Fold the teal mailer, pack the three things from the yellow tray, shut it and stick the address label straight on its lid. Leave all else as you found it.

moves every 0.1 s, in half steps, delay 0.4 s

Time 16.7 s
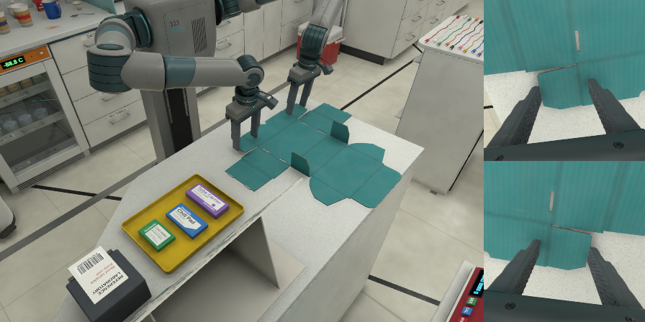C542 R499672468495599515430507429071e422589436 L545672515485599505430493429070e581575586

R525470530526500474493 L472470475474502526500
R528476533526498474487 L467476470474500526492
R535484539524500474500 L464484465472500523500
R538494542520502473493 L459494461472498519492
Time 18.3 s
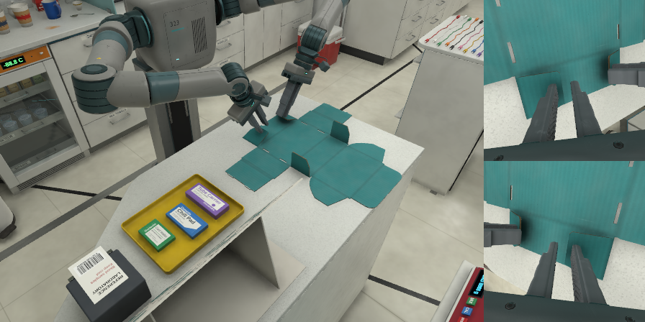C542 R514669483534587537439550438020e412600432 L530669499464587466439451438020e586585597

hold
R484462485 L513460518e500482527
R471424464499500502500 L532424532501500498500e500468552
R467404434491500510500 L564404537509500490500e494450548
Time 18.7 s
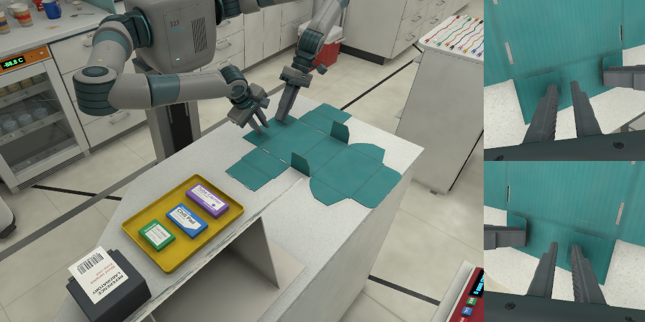C542 R515671484535587536439550438020e412601432 L530671499465587465439450438020e586585596

R472408411480500519510 L587410531520500481511e486442519
R483430387469500529500 L612430522531500471500e478436483
R488452369463500535519 L630452519537500465516e474440459
R479484363465500534500 L636482527535500466500e481460465
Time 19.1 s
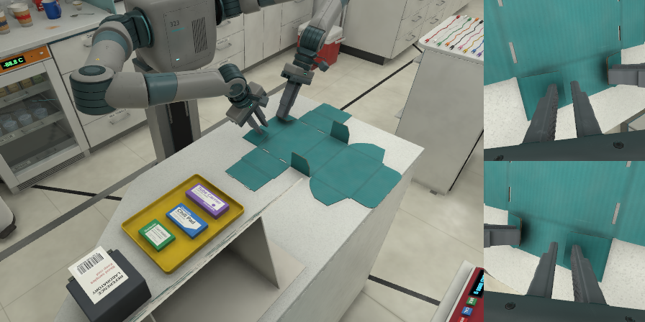C542 R513667482535587535439550438020e409599431 L532667500465587465439451438020e586583599

R465512361471500529510 L636510539529500471510e493486481
R454534364477500522500 L635532551523500478500e501506496
R449548367480500519508 L630546554520500481508
R450568384483500516500e495524494 L614568552515500484500
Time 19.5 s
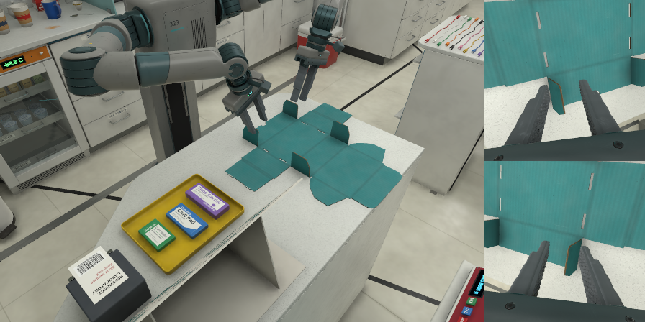C542 R510655466524594524434534433047e410587433 L548655505476594476434467433047e584574601

R456582406486500513504 L591584545512500487504
R471582442 L556584531
R487570473 L525570515
R497552495 L505550504
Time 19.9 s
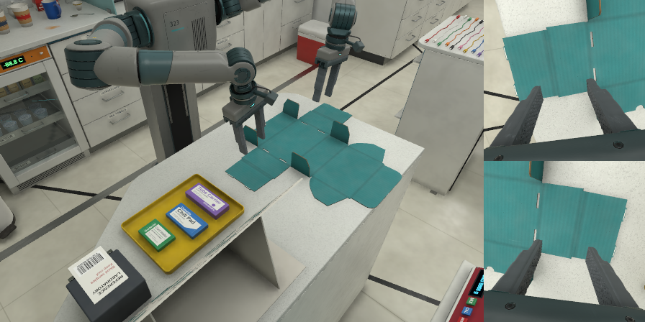C542 R504659444511599511431515430065e412585434 L569659511489599490431485429065e583572601

R503534505 L495534496
R507520510 L490520493
R509508513 L488508490
R509502513 L488502490e496496478
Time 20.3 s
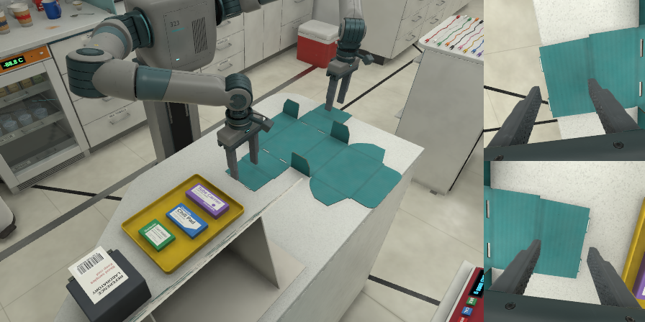C542 R499671433505600506430508429069e411590433 L580671516494600495430492429069e586579601

R509500513 L488498490e495494480
R507496510 L491494493
R504490507 L495488496
R504484507497500495500 L495480496495500496500
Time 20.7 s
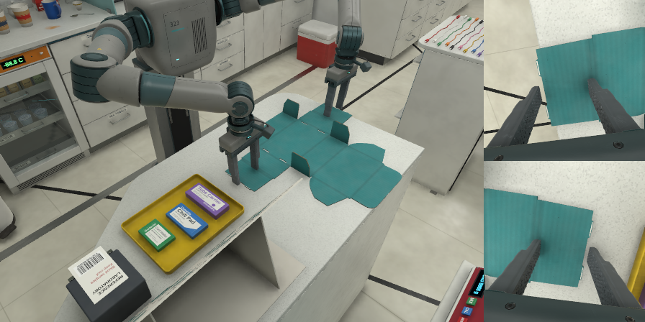C542 R500675433505600505430507429069e412592433 L580676515495600495430493429069e586581599

R504476507493500490500 L493476496490500491500
R506472508487502480500 L491472495481498486500
R505468510483502472500 L489470495476498483500e504496543
R507466512483502466500 L488466492468496482500e509510561
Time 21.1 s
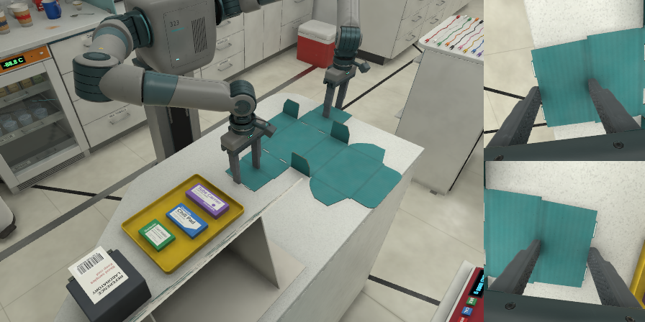C542 R500675434504600504430506429070e413592433 L579675514495600496430494429071e585579598

R510462515488502463497 L487460488463496485497e512518568
R514458517498502464500 L485458487464498496500e508514565
R515456519509502469500 L482456484469498508495e507514556
R521456523518502474496 L478458481474500518500
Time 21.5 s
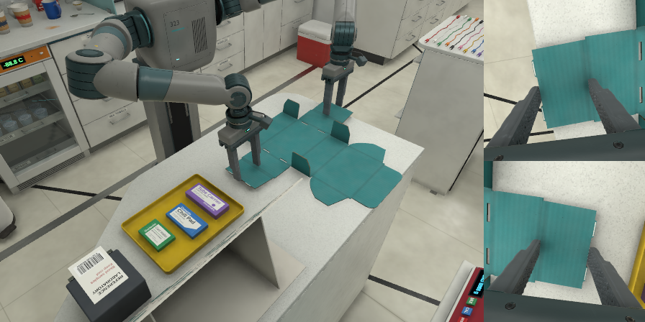C542 R501672434511599498430506429071e409590432 L579672514502599489430494429071e585577602

R524458526524500476491 L474458476475500522494
R529460531526500476500 L472460473477500522500
R527460529523500478495e478510498 L472460473477500521494
R529462536524500482500 L465464469481502522500
